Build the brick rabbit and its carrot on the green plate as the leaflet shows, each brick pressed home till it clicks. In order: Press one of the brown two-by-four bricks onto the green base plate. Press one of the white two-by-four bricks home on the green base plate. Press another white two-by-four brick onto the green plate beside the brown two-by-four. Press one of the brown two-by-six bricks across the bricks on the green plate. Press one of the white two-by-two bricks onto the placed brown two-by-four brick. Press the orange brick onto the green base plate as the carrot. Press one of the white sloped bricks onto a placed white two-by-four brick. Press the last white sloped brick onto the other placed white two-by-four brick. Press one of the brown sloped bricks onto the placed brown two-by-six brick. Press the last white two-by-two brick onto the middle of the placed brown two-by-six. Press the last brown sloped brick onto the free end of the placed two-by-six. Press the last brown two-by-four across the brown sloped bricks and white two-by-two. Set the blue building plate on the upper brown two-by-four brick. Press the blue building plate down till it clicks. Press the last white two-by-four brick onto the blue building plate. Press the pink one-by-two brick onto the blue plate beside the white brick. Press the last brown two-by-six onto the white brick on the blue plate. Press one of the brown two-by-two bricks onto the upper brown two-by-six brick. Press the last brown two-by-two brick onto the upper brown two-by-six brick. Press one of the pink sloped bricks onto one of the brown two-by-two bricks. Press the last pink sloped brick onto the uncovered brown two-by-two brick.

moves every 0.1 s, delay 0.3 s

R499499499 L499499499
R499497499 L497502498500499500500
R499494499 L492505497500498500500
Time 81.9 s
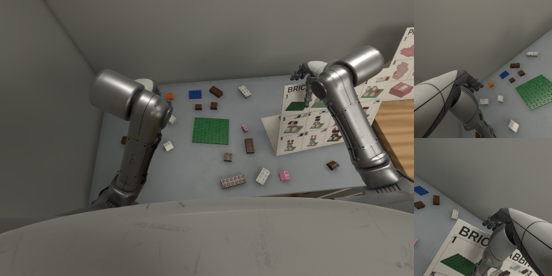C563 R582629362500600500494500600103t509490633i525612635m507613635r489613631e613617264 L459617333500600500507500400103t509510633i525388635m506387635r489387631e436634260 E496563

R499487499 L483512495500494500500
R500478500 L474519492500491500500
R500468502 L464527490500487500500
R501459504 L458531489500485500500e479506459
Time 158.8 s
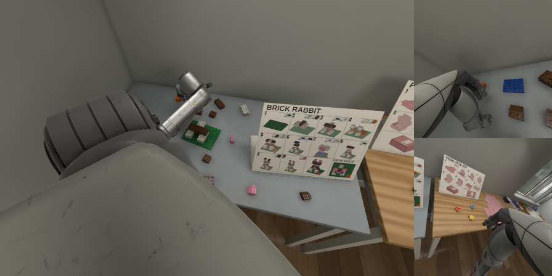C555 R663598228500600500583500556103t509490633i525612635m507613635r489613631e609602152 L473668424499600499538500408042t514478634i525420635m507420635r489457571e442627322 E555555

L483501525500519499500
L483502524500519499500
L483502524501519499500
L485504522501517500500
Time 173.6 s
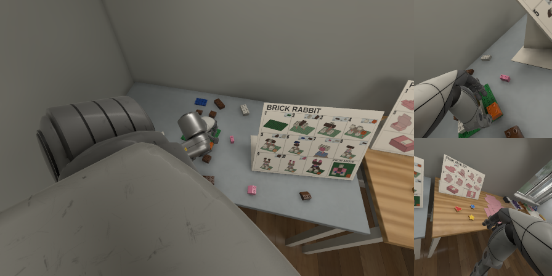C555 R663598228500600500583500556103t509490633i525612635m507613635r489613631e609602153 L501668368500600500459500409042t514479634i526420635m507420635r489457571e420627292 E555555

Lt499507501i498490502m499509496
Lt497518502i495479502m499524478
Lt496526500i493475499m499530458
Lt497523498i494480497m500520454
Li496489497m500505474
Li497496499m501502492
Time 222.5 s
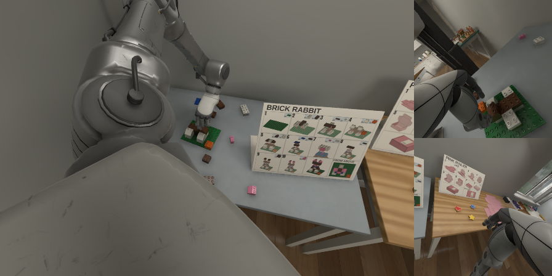C555 R663598227500600500583500556103t509490633i525612635m507613635r489613631e609601152 L494661383500600500541500591026t514479634i517421635m507453580r489457571e464545377 E555555

Lt497523497i506482498m501441538
Li505487497m502457515
Lm501475502
hold
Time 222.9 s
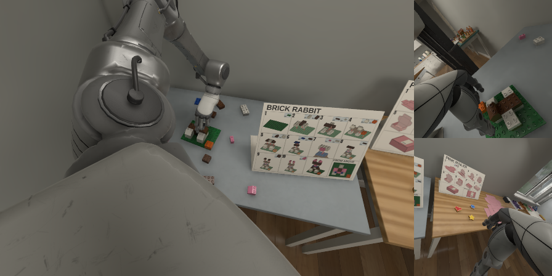C555 R663598227500600500583500556103t509490633i525612635m507613635r489613631e609601152 L494661383500600500541500591074t510501635i522397637m505424628r489457571e464545377 E555555

Lm500495500
Lt500497501i500502501m500501500
L495499499500501500500t501493501i500508501m500505500
L489500498t502490501i500511501m500508500
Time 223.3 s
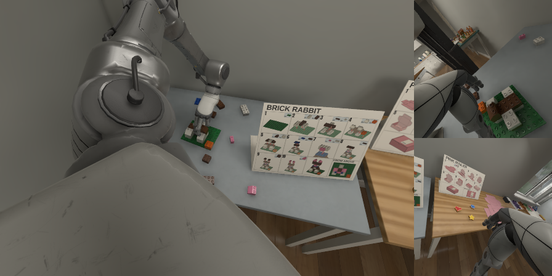C555 R663598227500600500583500556103t509490633i525612635m507613635r489613631e609601152 L494661383500600500541500591103t509510633i525388634m506388635r489457571e464545377 E555555

L477501498500503500500t502490500i500511500m500510500
L465502498500504500500t502491500i500510500m500510500
L454503497500506500500t502491500i500510500m500511500
L446504496500507500500t502490500i500510500m500511500
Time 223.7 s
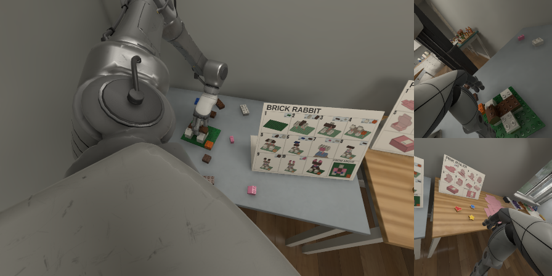C555 R663598227500600500583500556103t509490633i525612635m507613635r489613631e609601152 L492661383500600500542500591088t510501634i525398636m506394635r489457571e463544377 E555555

L442505496500507500500t502490500i500510500m500511500
L441505496500507500500t502490500i500510500m500510500
L441505497500507500500t501491500i500505500
L441504496500508500500t500497500i500504500m500505500
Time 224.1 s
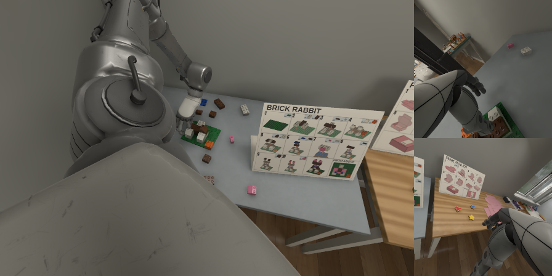C555 R663598227500600500583500556103t509490633i525612635m507613635r489613631e609601152 L470663382500600500551500586059t512487634i525413636m506410635r489457571e451542375 E555555

L441504496500508500500t500498500m500504500
L441504496500507501500t500496499i500504499m500503499
L441504497500507501500t500501500i500501500m501500500e476501491
L442505497501507500500t500501500m501500500
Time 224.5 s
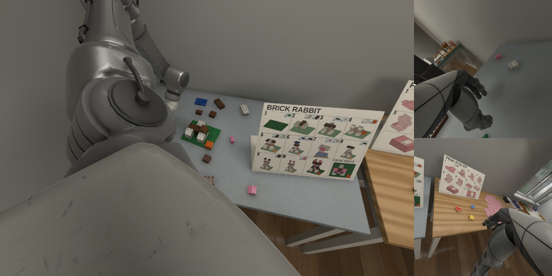C555 R663598228500600500583500556103t509490633i525612635m507613635r489613631e609601152 L446666381501600500560500580045t514480634i525420636m506419635r489457571e440540372 E555555

L442505496501507500500t500491499i500504500m500504500r500500498
L444505496500507500500t500498500i500499500m500501500r499500500
L452506496500507501500r500500501
L461507497500505501500r500500501
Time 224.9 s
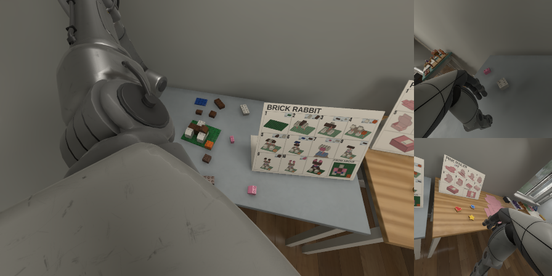C555 R663598228500600500583500556103t509490633i525612635m507613635r489613631e610601152 L422668380500600500567500574040t514478634i525422636m507420635r489457571e431539368 E555555

L475507498501503500500
L487506499t500501500
L496504499
L499501499
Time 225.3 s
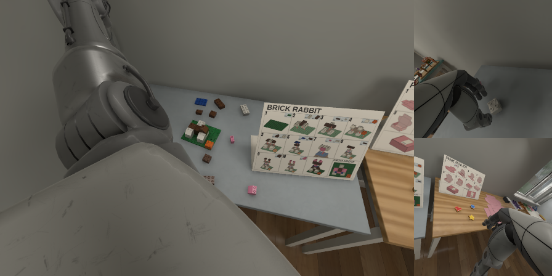C555 R663598228500600500583500556103t509490633i525612635m507613635r489613631e610601152 L406671379500600499572501569041t514477634i525420636m507420635r489457571e428541367 E555555

hold
hold
hold
L500503499
L500506499
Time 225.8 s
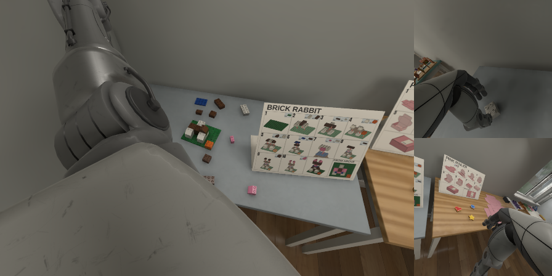C555 R663598228500600500583500556103t509490633i525612635m507613635r489613631e610601152 L404673379500600500573500568041t514478634i525420636m507420635r489457571e427543367 E555555

L500510498500501500500
L500512498
L500512499
L500509499
L500507499
